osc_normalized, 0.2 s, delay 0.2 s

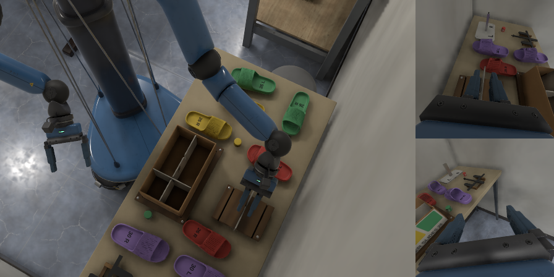R 316 -224 145, 85 -22 -47, -26 -97 0, 94. L 654 206 139, 51 -64 -57, -79 -62 -1, 24. Base. Camera 779 24 1367, -29 13 -95, 41 91 0

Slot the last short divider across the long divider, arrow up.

[0.000, 0.000, 0.000, 0.000, 0.000, 0.000, -1.00, 0.031, -0.046, -0.045, 0.000, 0.000, 0.000, 0.49, 0.000, 0.000, 0.000]
